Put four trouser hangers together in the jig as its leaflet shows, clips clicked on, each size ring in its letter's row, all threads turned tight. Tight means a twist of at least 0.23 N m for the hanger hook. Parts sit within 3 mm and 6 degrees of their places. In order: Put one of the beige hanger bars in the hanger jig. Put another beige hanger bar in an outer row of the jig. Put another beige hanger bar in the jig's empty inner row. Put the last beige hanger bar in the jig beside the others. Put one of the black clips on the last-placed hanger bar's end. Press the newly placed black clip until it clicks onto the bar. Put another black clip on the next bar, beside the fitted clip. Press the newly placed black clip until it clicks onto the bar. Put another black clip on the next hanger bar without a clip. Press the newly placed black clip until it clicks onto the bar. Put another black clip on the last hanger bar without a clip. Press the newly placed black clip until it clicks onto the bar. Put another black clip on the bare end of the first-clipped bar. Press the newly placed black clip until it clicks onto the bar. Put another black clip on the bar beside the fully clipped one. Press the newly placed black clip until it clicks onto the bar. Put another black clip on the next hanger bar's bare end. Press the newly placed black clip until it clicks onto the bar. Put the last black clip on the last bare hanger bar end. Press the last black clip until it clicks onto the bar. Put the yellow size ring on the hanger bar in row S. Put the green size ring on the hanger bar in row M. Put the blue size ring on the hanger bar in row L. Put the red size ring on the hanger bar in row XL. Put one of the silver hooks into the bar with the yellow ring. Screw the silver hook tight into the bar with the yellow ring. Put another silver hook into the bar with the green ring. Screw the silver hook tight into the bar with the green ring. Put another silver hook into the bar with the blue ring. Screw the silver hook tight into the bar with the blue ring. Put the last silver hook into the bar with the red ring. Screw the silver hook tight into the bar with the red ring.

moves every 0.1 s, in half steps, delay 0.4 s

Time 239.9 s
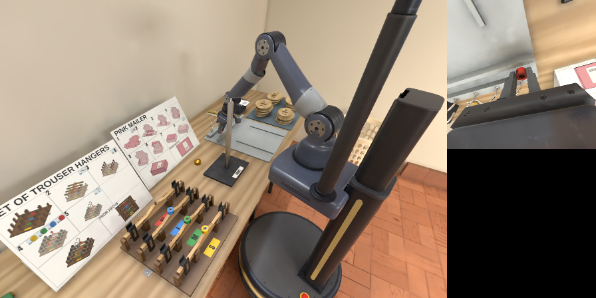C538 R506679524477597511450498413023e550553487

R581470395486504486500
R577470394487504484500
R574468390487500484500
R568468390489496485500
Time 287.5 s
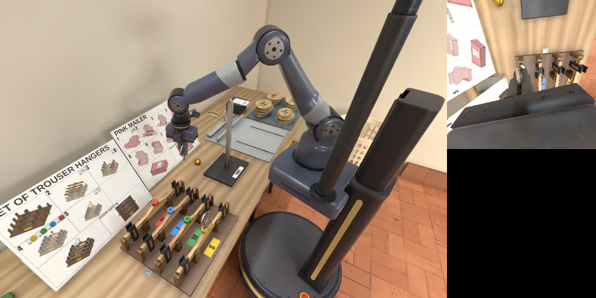C538 R468645420501600501596499472005e539541426

R526516381497496501500
R524526395498496499500
R521534418498496499500
R515536450
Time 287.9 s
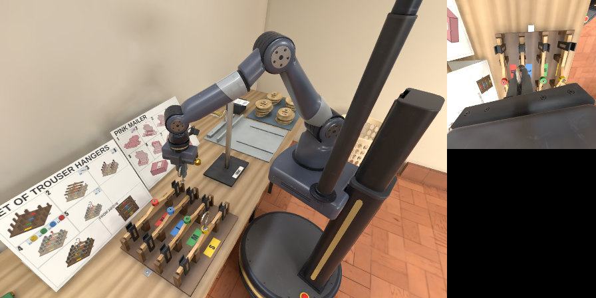C538 R472647392501600501597500476005e540543412

R508530480
R504518495
hold
hold
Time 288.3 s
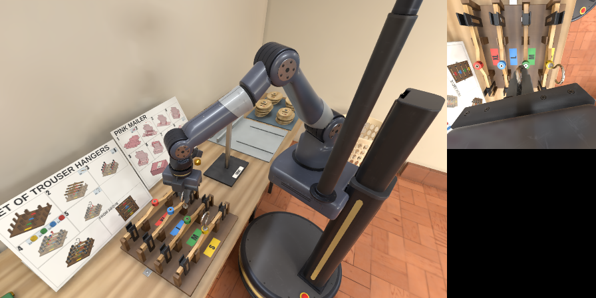C538 R477654372501600501598499479005e539548402

hold
hold
hold
R501498503
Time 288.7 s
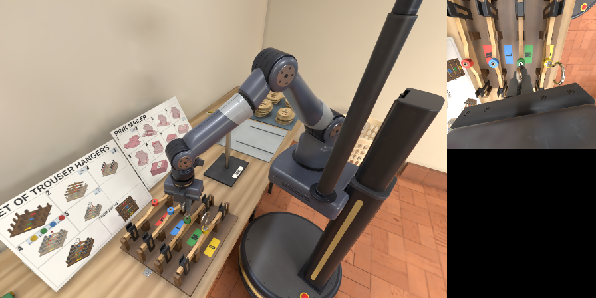C538 R477657370501600500598499479005e538549402

R500498504
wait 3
R502504501
R502510501500498500500
R504510502
R502508501
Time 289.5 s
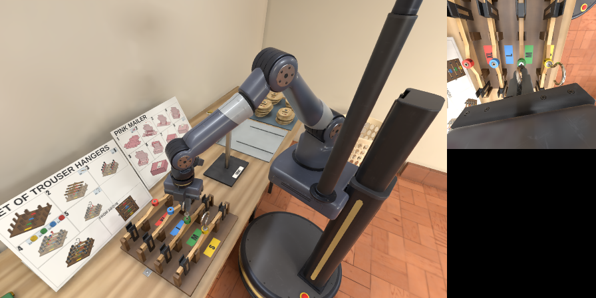C538 R477657371501600500598499479005e538549402

R502510501
R502510501
R502510501
R502510501
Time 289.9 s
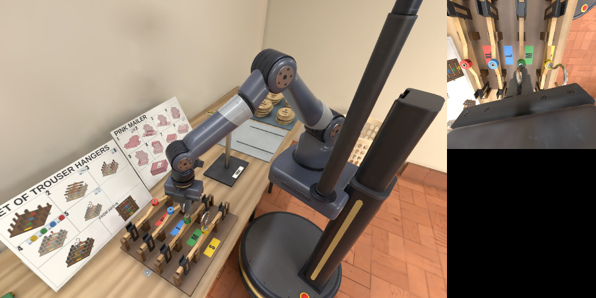C538 R477659371501600500598499479005e538550402

R502506501
R502506501
R502506501500500500500
hold
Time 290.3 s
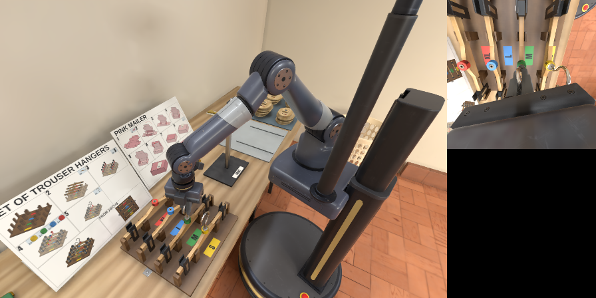C538 R477661371501600500598499479005e537551401

hold
R502506501500548500500
R502506501498598499500
R502506501498616499500
R502506501498616499500
R502506501498618499500
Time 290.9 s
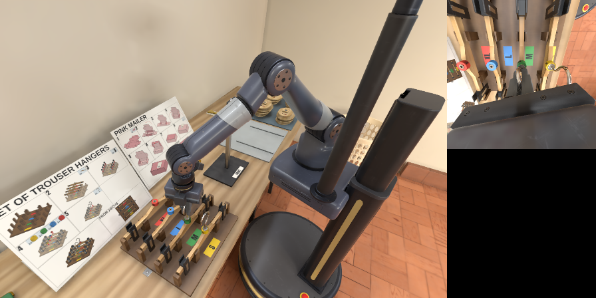C538 R477661370501600501597499476005e537552401

R502506501498620499500
R502506501497616501500
R502506501497618501500
R501506503497618501500
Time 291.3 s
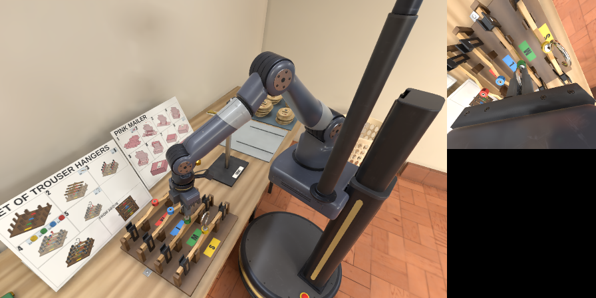C538 R477661370501600500545500411005e537552401

R501506503497620501500
R503506503497620501500
R503506503497618501500
R503506503497616501500
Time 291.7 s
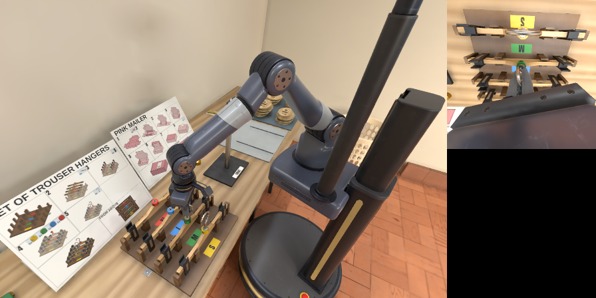C538 R477662370501600500462500408005e537551401

R502506501497616501500
R502506501497620501500
R501506503497610501531
R503506503497572501500
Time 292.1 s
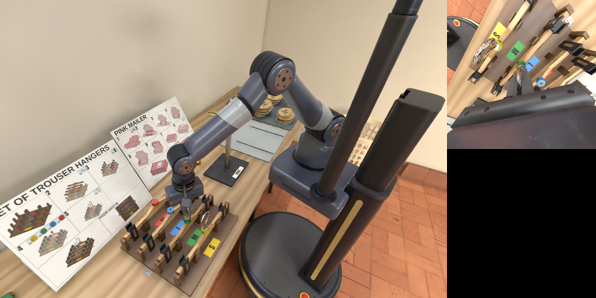C538 R477662370500600500405500470005e537551401

hold
hold
hold
R500498500
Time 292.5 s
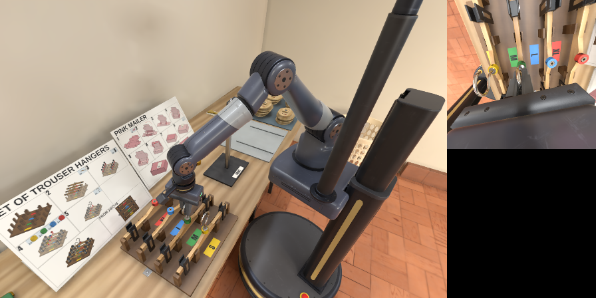C538 R477662371500600501412499548013e537552401

R500498500500492500523
R502498501500450500500
R502498501501406498500
R502498501501384498500
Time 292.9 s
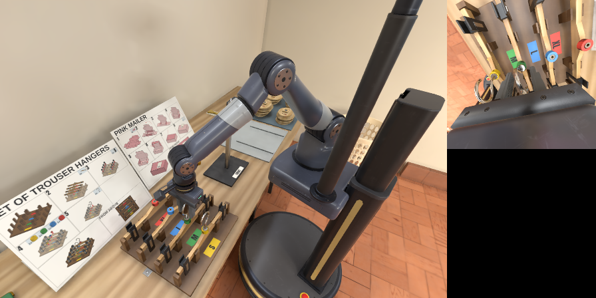C538 R477663371499600500415499552036e537551401

R502500501500378500500
R502500501500382500500
R501498503500380500500
R501498503499378502500
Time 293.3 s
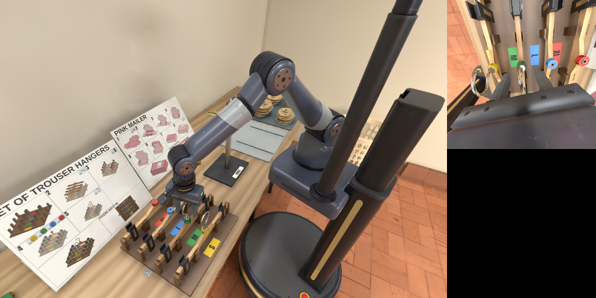C538 R477662370500600500400500508059e537552401

R502498501501382503500
R502500501502378501500
R502500501502380501500
R502498501500380500500
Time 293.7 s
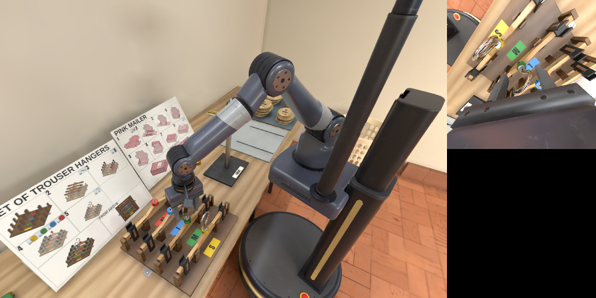C538 R477662371501600500431500427059e536552401

R502498501500380500500
R500498500502380501500
R502500501502380501500
R502500501500380500500
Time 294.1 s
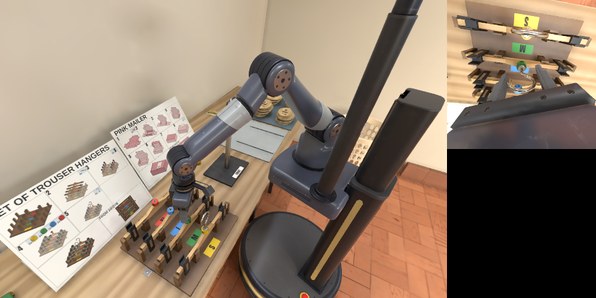C538 R477663371500600501514501401059e537552401

R501500503500382500500
R501498503499378502500
R502498501501380503500
R502498501502380501500
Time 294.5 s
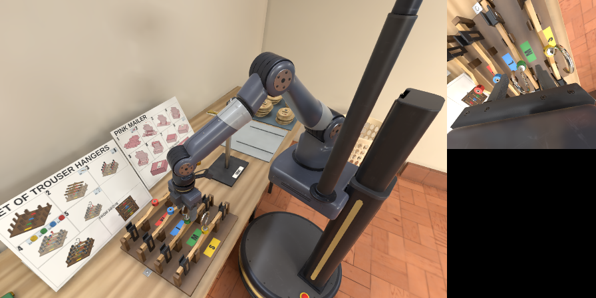C538 R477663370500600501586500449059e537552401

R502498501502380501500
R500498500500380500500
R502498501500382500500
R502500501499382502500
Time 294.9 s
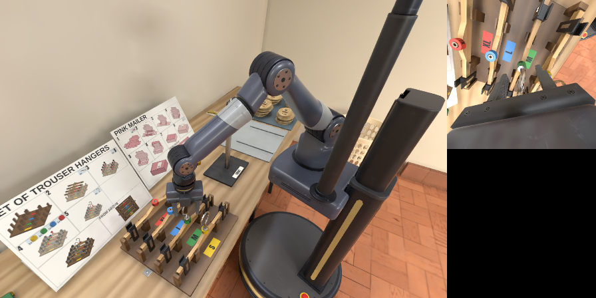C538 R477663371499600500593500536059e537552401

R502498501499386502478
R502498501502430501500
R501498503500474500500
hold
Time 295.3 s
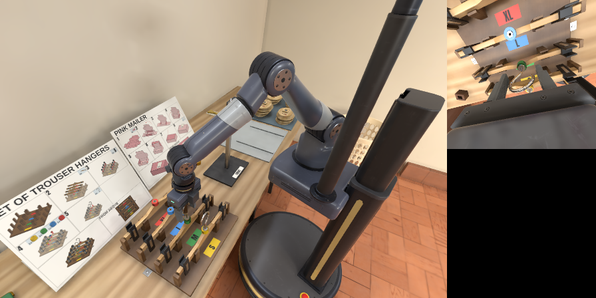C538 R477663370500600500541500591059e537552401

hold
hold
R500500500500508500462
R500500500500550500500
